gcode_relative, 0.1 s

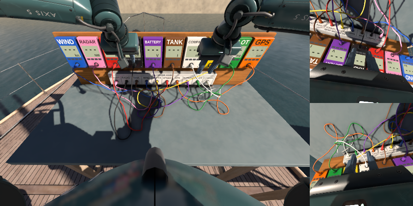R 509 -197 214, 34 0 -94, -1 100 0, 31. L 556 109 237, 61 0 -79, -1 100 -1, 31. Base. Head 0 46. Camera 110 0 441, 70 0 -72, 0 -100 0

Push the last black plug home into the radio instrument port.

T2 G91 G1 X-0.3 Y0.2 Z-0.2
